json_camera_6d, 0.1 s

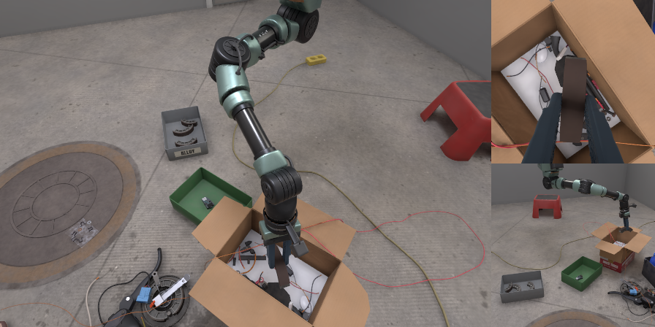R 79 234 642, 5 80 60, -96 20 -18, 24. Camera 967, 0 -63 -77
{"arm": {"position": [0.079, 0.234, 0.642], "rotation": [0.258, 0.568, -0.782, -0.965, 0.196, -0.176], "gripper": 0.024}}

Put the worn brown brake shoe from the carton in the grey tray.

{"arm": {"position": [0.042, 0.197, 0.655], "rotation": [0.173, 0.580, -0.796, -0.985, 0.106, -0.138], "gripper": 0.015}}
